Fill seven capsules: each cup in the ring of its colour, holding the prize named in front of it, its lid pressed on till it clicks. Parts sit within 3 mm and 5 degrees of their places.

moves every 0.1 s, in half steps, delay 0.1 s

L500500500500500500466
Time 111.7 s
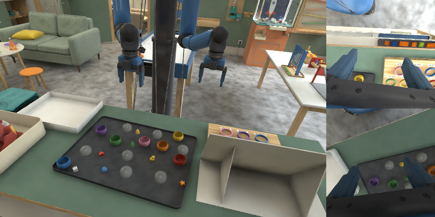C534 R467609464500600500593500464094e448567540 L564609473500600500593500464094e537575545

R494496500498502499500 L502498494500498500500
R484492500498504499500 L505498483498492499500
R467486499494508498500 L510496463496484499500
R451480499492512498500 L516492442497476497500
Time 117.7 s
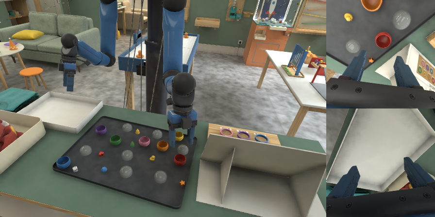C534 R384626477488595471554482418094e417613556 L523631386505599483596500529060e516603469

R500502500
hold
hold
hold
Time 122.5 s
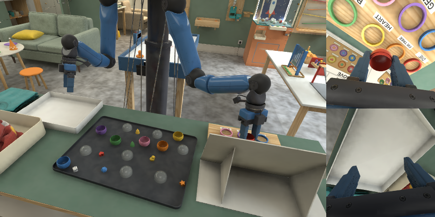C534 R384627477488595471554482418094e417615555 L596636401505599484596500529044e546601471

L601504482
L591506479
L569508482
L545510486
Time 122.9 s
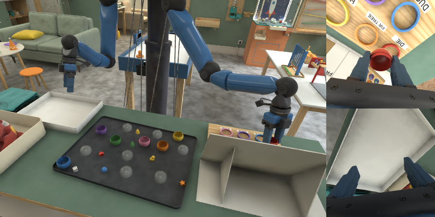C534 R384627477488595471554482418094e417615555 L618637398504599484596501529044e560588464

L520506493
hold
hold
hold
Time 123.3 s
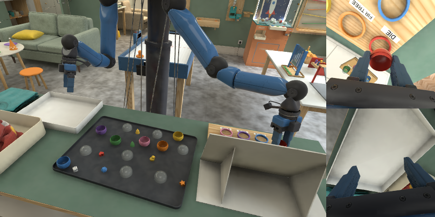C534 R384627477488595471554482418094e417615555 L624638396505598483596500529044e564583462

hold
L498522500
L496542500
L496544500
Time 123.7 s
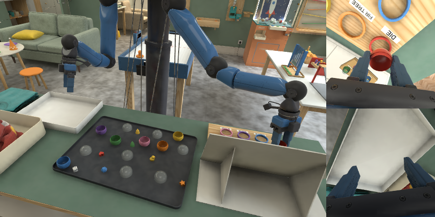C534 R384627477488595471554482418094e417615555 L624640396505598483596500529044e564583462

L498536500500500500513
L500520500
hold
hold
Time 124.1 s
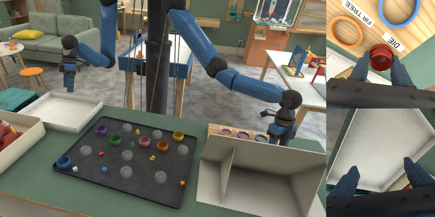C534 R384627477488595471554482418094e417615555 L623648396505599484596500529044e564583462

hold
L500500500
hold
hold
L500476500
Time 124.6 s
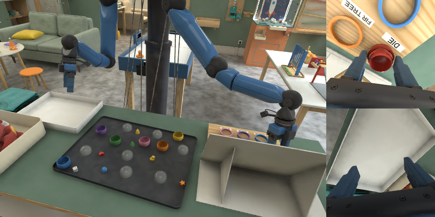C534 R384627477488595471554482418094e417615555 L624648396505599484596500529057e564583462

L494456500
L470452502
L442458507500500500503
L415472509
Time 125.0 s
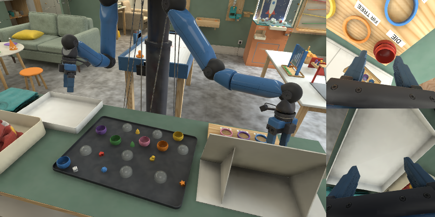C534 R384627477488595471554482418094e417615555 L619640397505598483596500529057e562586463

L397486508
R500500500 L389496508
L389500508
L391502510
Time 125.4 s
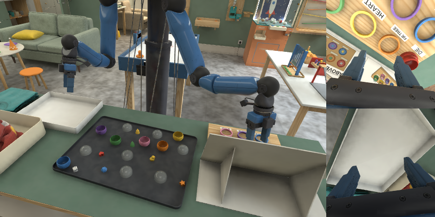C534 R384627477488595471554482418094e417615555 L597636398506598483596499529060e548598468

L391502510
L391502510
L389500510
L389500508
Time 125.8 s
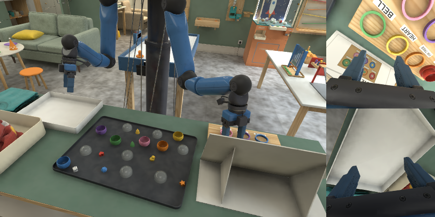C534 R384627477488595471554482418094e417615555 L574637400506598483596499529060e535606475

L391502508
L391502510
L391500510
L391500508
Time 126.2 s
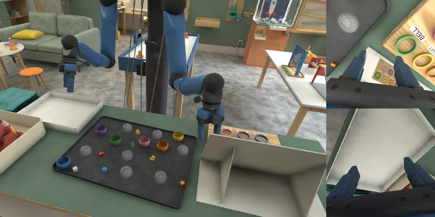C534 R384627477488595471554482418094e417615555 L549637402506598483596499529060e525610481

L393504508
L391506510
L393510510
L397516508
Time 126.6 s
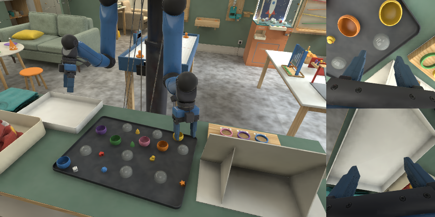C534 R384627477488595471554482418094e417615555 L526638404506598483596499529060e517613485

L407522507
L434528504
L462530504
L484520501
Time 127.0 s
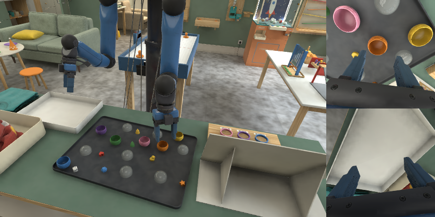C534 R384627477488595471554482418094e417615555 L508643405506598483596499529060e512614489

hold
hold
hold
L498518502
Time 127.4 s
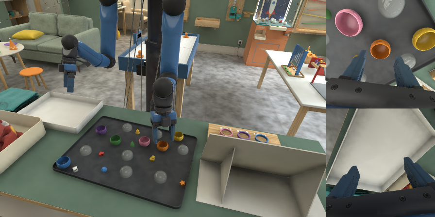C534 R384627477488595471554482418094e417615555 L507645405505598484596500529060e512614490

L496536504
L498538502
L500532500
L500518502
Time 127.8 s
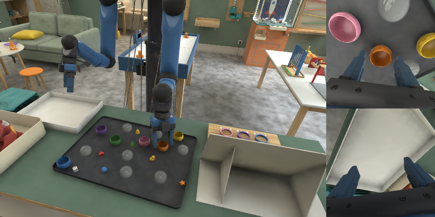C534 R384627477488595471554482418094e417615555 L507651405505599484596500529060e512614491

hold
L500500500
L500500500500500500475
hold
hold
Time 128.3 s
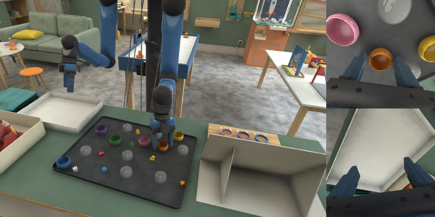C534 R384627477488595471554482418094e417615555 L507653405505599484596500529060e512614492

hold
hold
hold
hold
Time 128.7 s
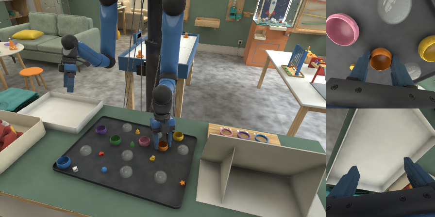C534 R384627477488595471554482418094e417615555 L507653405505598484596500529045e512614492

hold
L502478500
L508456500
L526442497
L548440497
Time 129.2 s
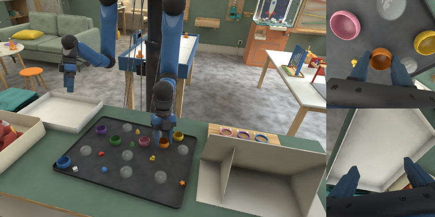C534 R384627477488595471554482418094e417615555 L508647405505598483596500529045e512614491

L572448496
L588460497
L596474495
L601482494
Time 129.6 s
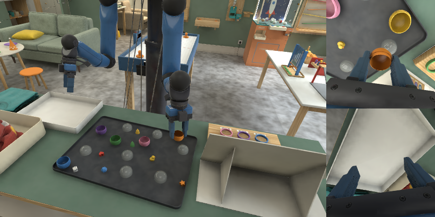C534 R384627477488595471554482418094e417615555 L525636405505599483596500529045e515613487

L600490496
L600494496
L602498496
L601500494
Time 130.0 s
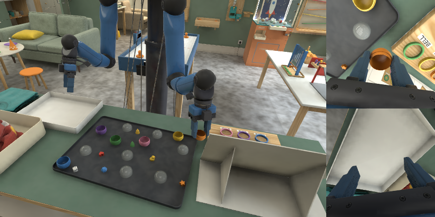C534 R384627477488595471554482418094e417615555 L547634404505599484596500529045e522611483

L601500494
L603498494
L600498496
L600500496
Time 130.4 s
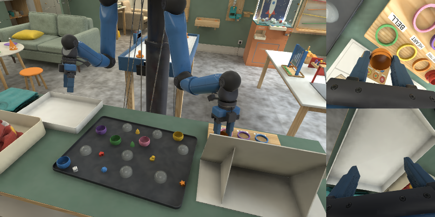C534 R384627477488595471554482418094e417615555 L569634402505599484596500529045e531608478

L600502496
L598502495
L596504495
L590506495
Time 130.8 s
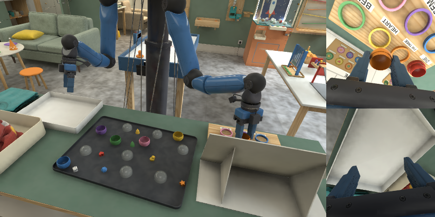C534 R384627477488595471554482418094e417615555 L591635402505599484596500529045e542603473

L566510496
L542510498
L518506499
hold
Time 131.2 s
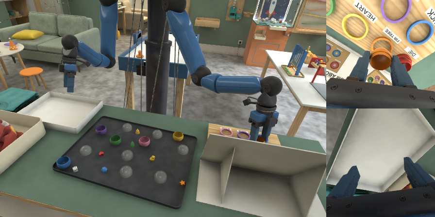C534 R384627477488595471554482418094e417615555 L604637401505599484596500529045e550598470

L500500500
L500500500
L500504500
L500520498
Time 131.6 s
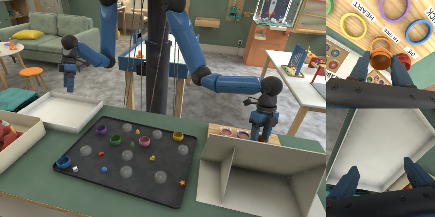C534 R384627477488595471554482418094e417615555 L605637401505598483596500529045e550597470

L500540498
L498544500
L498536500500500500512
L500520500
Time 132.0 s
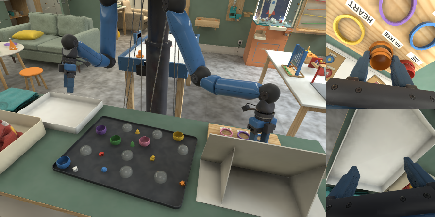C534 R384627477488595471554482418094e417615555 L604645401505599484596500529045e550598470

hold
L500500502
hold
hold
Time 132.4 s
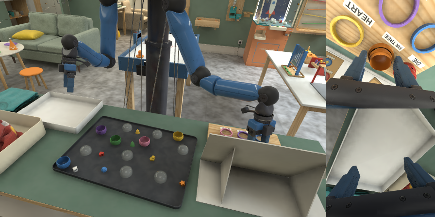C534 R384627477488595471554482418094e417615555 L604647401505599484596500529057e550598470

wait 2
L500480500
L496460502
L482458505
L459466510500502500503
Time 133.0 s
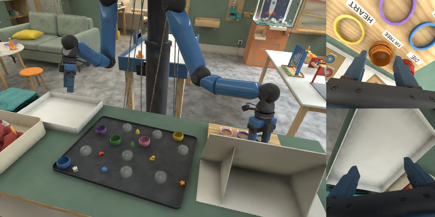C534 R384627477488595471554482418094e417615555 L604643401505599484596500529057e550598470

L433474518500504500500
L415482523500506500500
L404490525500506500500
L400494525500506500500
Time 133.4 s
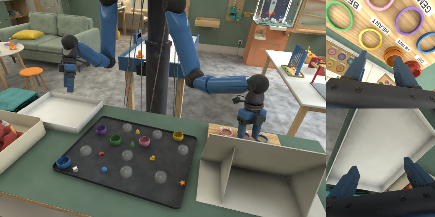C534 R384627477488595471554482418094e417615555 L591637404505598483596500526058e542604475

L402496527502506502500
L402498527502506502500
L402500525500508500500
L402502527500508500500
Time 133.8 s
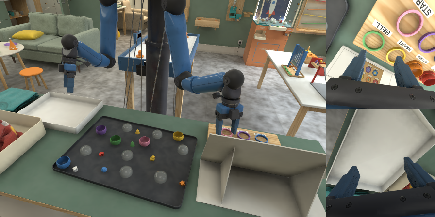C534 R384627477488595471554482418094e417615555 L569636410504598483597500522060e531610483

L402504527500506502500
L402506525500506502500
L402508525500506502500
L404512525500506502500
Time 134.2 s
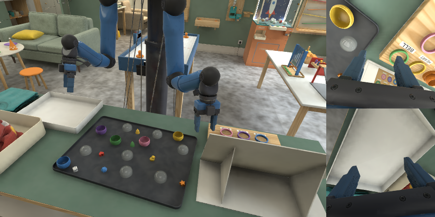C534 R384627477488595471554482418094e417615555 L548636415504598483599499517060e521614492

L411520523502506500500
L421526522502506500500
L445530515500504502500
L471530508
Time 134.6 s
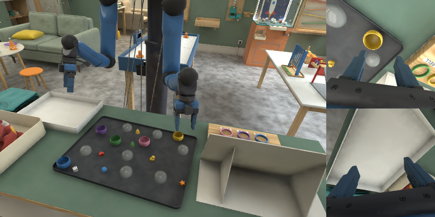C534 R384627477488595471554482418094e417615555 L528640420503599483599499513060e516616502

L488518503
L496506500
hold
hold
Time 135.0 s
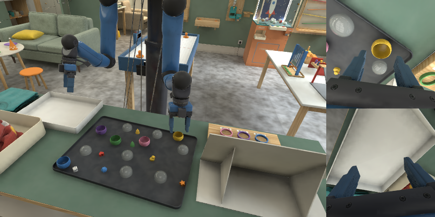C534 R384627477488595471554482418094e417615555 L524644421502598483599500512060e515616505

L500518500
L500536500
L500538502
L502530500
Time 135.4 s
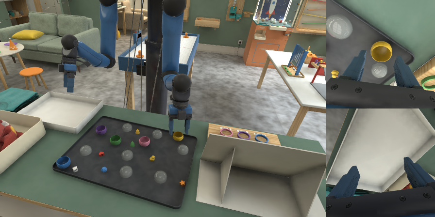C534 R384627477488595471554482418094e417615555 L524648421502599483599500512060e515616506

L502518500
hold
hold
L498498500500500500475
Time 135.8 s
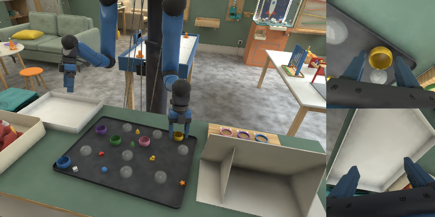C534 R384627477488595471554482418094e417615555 L525653421502599483599500512060e514617508

hold
hold
hold
hold
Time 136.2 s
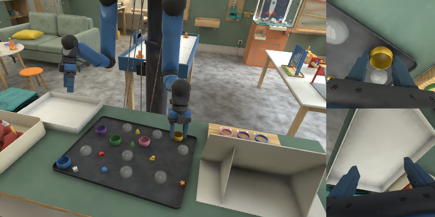C534 R384627477488595471554482418094e417615555 L524653421502599483599500512047e514617508

hold
hold
hold
L502478500
L506456498
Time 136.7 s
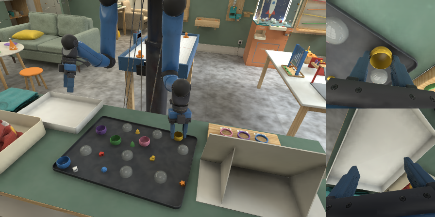C534 R384627477488595471554482418094e417615555 L524652421502599483599500512045e514617508

L522442495498500500500
L539438488496500500500
L561446481
L579458476498500498500
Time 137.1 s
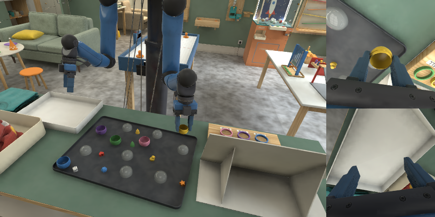C534 R384627477488595471554482418094e417615555 L531640420502598481599500512045e515616503

L592474475
L598484473
L600492471
L600496471502500498500
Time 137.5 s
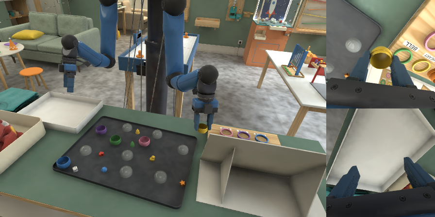C534 R384627477488595471554482418094e417615555 L551634414502598480599500512045e521614492

L598500471
L598502471502500500500
L596504473
L588506475
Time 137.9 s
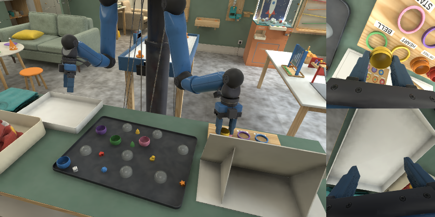C534 R384627477488595471554482418094e417615555 L573635408502598482599500512045e532610482

L565512482502500498500
L541512488
L520508495
hold
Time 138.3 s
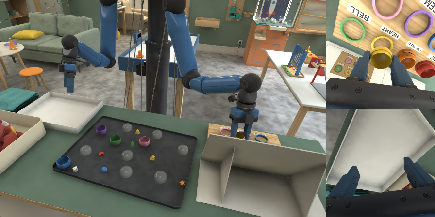C534 R384627477488595471554482418094e417615555 L586637404502599483599500512045e540605476

L498500500
hold
L500504500
L500522500
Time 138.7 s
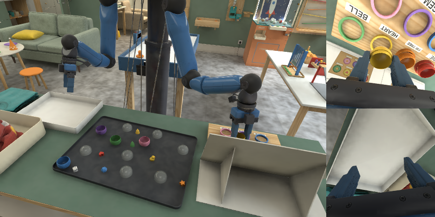C534 R384627477488595471554482418094e417615555 L586637404503599483599499512045e540605476

L498540500
L498544500
L500536500498500500512
L500520500
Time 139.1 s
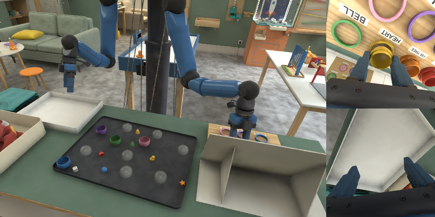C534 R384627477488595471554482418094e417615555 L585645404502599483599500512045e539606477

hold
hold
hold
hold
L500478502
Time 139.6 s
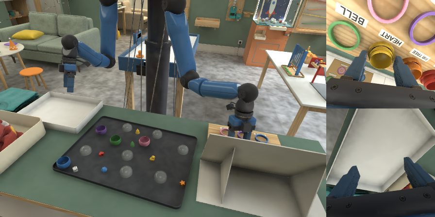C534 R384627477488595471554482418094e417615555 L585647404502598483599500512057e538606478

L496456502
L470454502
L440464505502500500503
L414476505
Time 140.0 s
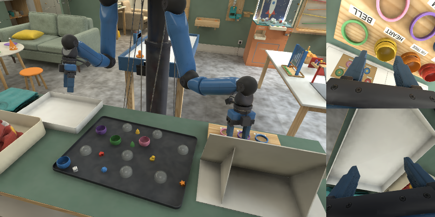C534 R384627477488595471554482418094e417615555 L581639405502598483599500512057e538606477

L397484506
L389492508500500502500
L391494508
L391498508
